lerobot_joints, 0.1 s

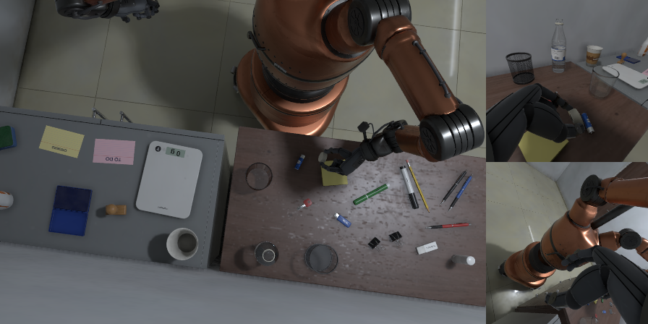R joints -33 63 -74 69 -147 -112 -14, 458 -203 1164, -1 0 -100, -97 26 1, 50, tips 12 8 105, 20 70 106, 5 70 105, -8 34 56. L joints 67 47 -13 130 101 63 -131, 259 352 912, 39 -67 -63, -83 -55 7, 15, tips 13 -19 105, 13 -57 106, 6 -38 54, -9 -36 48. Torso joints 236. Camera 577 363 2216, -9 -11 -99, -79 61 0
{"right_j1.pos": -32.9, "right_j2.pos": 63.1, "right_j3.pos": -74.1, "right_j4.pos": 69.1, "right_j5.pos": -147.1, "right_j6.pos": -112.4, "right_j7.pos": -14.0, "right_grip.pos": 62, "right_thumb_x.pos": 12.5, "right_thumb_y.pos": 7.7, "right_thumb_z.pos": 104.6, "right_index_x.pos": 20.1, "right_index_y.pos": 70.4, "right_index_z.pos": 105.8, "right_middle_x.pos": 5.3, "right_middle_y.pos": 70.4, "right_middle_z.pos": 104.9, "right_ring_x.pos": -8.4, "right_ring_y.pos": 33.5, "right_ring_z.pos": 55.5, "left_j1.pos": 66.8, "left_j2.pos": 47.2, "left_j3.pos": -12.7, "left_j4.pos": 130.2, "left_j5.pos": 101.0, "left_j6.pos": 62.7, "left_j7.pos": -130.6, "left_grip.pos": 19, "left_thumb_x.pos": 13.1, "left_thumb_y.pos": -19.4, "left_thumb_z.pos": 104.9, "left_index_x.pos": 13.0, "left_index_y.pos": -56.8, "left_index_z.pos": 106.1, "left_middle_x.pos": 5.6, "left_middle_y.pos": -37.7, "left_middle_z.pos": 54.1, "left_ring_x.pos": -8.7, "left_ring_y.pos": -36.1, "left_ring_z.pos": 47.9, "t1.pos": 235.7}

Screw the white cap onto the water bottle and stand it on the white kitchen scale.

{"right_j1.pos": -33.0, "right_j2.pos": 63.1, "right_j3.pos": -74.1, "right_j4.pos": 69.2, "right_j5.pos": -147.1, "right_j6.pos": -112.4, "right_j7.pos": -14.0, "right_grip.pos": 61, "right_thumb_x.pos": 12.6, "right_thumb_y.pos": 8.3, "right_thumb_z.pos": 105.0, "right_index_x.pos": 20.1, "right_index_y.pos": 70.6, "right_index_z.pos": 105.8, "right_middle_x.pos": 5.3, "right_middle_y.pos": 70.5, "right_middle_z.pos": 104.9, "right_ring_x.pos": -8.4, "right_ring_y.pos": 33.5, "right_ring_z.pos": 55.6, "left_j1.pos": 60.0, "left_j2.pos": 48.2, "left_j3.pos": -7.9, "left_j4.pos": 131.6, "left_j5.pos": 104.5, "left_j6.pos": 61.1, "left_j7.pos": -133.4, "left_grip.pos": 0, "left_thumb_x.pos": 13.7, "left_thumb_y.pos": -29.4, "left_thumb_z.pos": 102.9, "left_index_x.pos": 14.2, "left_index_y.pos": -47.0, "left_index_z.pos": 103.9, "left_middle_x.pos": 5.6, "left_middle_y.pos": -37.7, "left_middle_z.pos": 54.1, "left_ring_x.pos": -8.7, "left_ring_y.pos": -36.1, "left_ring_z.pos": 47.8, "t1.pos": 235.7}
